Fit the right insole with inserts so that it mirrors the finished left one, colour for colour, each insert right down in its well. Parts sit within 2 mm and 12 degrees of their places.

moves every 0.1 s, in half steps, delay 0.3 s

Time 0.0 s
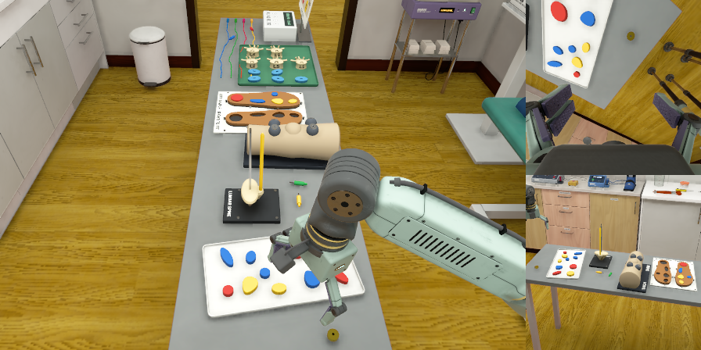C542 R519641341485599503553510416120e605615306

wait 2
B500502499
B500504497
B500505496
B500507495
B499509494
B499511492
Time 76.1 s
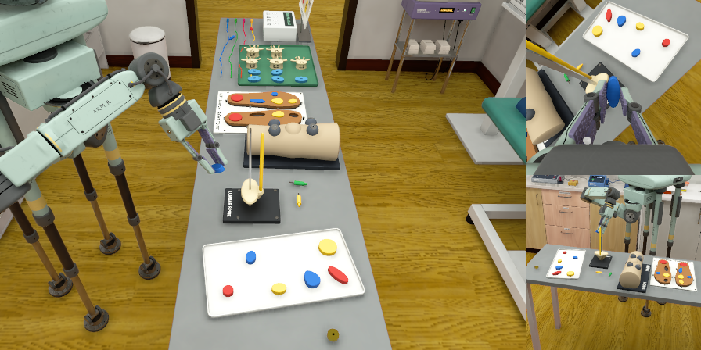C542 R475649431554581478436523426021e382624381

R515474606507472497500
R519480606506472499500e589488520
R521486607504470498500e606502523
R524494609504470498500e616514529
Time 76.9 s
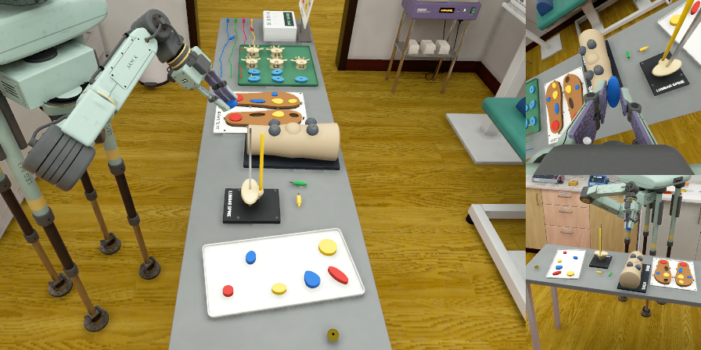C542 R480637477564577506474529408021e415616390

R533536595497476512500e584508566
R533544591492478516500e574504570
R533550587490480520500e586528581
R533558584488480523500e583536587
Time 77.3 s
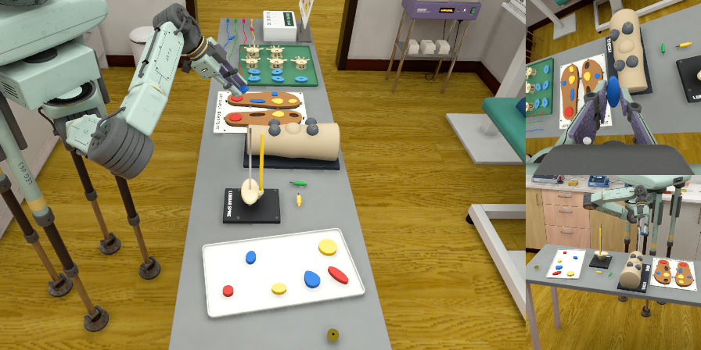C542 R487641499558580518491529405021e438618403

R530564577487482525500
R528568569485486528500
R526570561482488529500
R522572551482488529500
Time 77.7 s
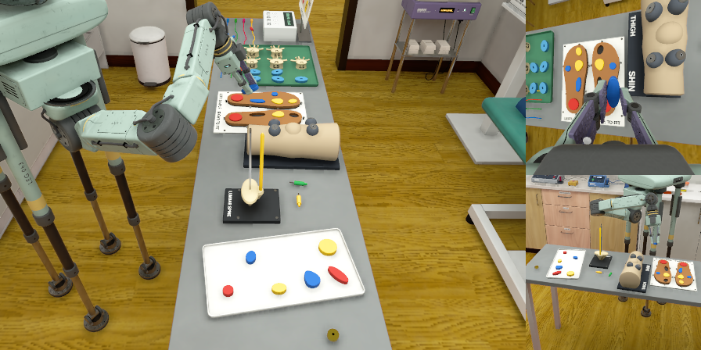C542 R494652519542589520502521402021e456623421

R518574544485490528500e530516577
R513566532487494525500e520512562
R509552520488496519500e516516550
R504538509492498514500e511516532
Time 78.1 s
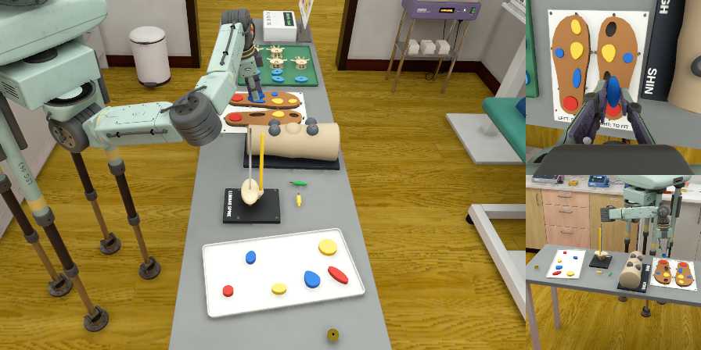C542 R499667533519598511509509401021e467628441

R502528504494500510500
R502514501497500505500
R500506500498500503500
hold
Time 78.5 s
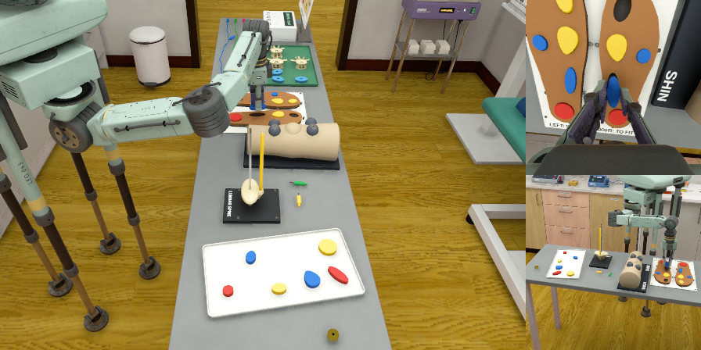C542 R501679538503600502512502401021e471631452

R500502500500500500500
hold
hold
hold
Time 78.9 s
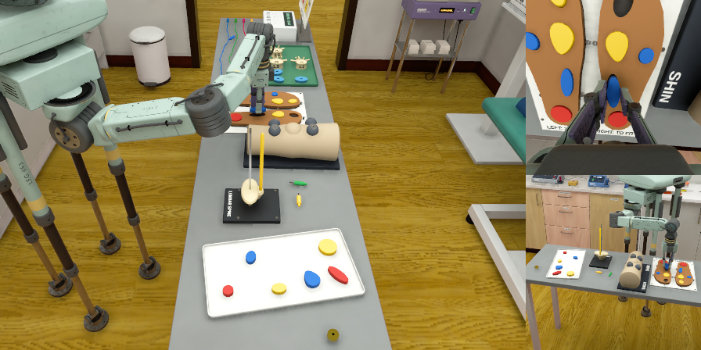C542 R501681538500600500512500401021e471632454

R499506502
R497512501
R497512501
R500512500
R502514501
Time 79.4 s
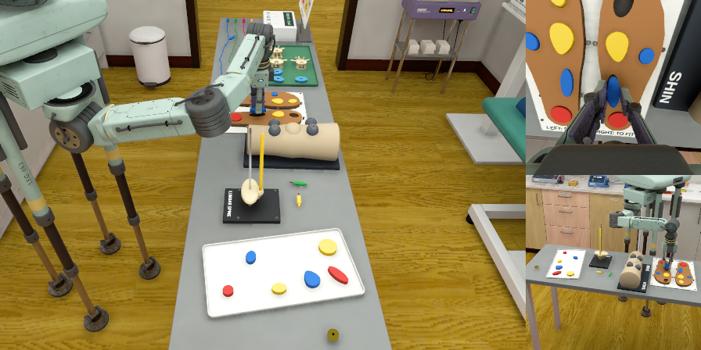C542 R501682539500600500512500401021e471633454

R500516500
R500518500
R500522500
R500522500
